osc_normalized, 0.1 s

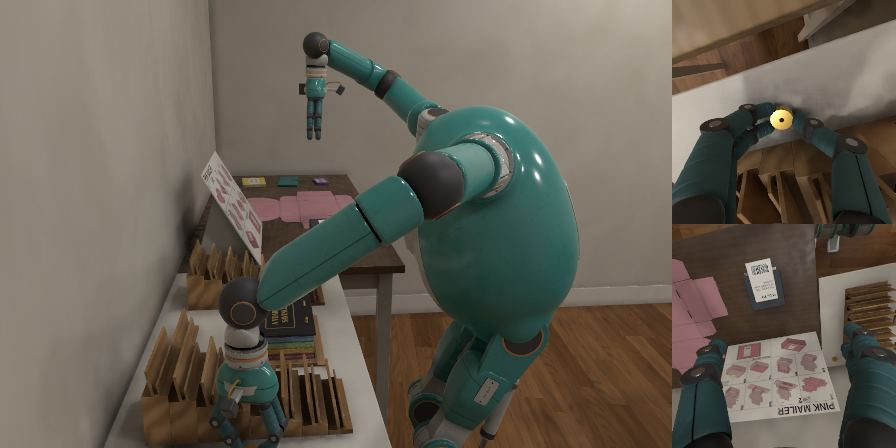R 386 -343 368, 1 0 -100, 0 100 0, 126, tips 0 -75 146, 12 74 147, -12 74 147. L 429 591 17, 1 -1 -100, 98 -21 1, 18, tips 0 17 144, 12 -18 146, -12 -18 146. Base. Camera 285 1313 576, 2 -96 -28, -100 -3 1

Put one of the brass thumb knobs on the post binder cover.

[0.000, 0.000, 0.000, 0.000, 0.000, 0.000, -1.00, 0.000, 0.000, 0.000, 0.000, 0.000, 0.000, 0.000, 0.000, 0.000, 0.000, 0.000, 0.062, 0.000, 0.000, 0.000, 0.95, 0.000, 0.000, 0.000, 0.000, 0.000, 0.000, 0.000, 0.000, 0.000, 0.000, 0.000, 0.000]
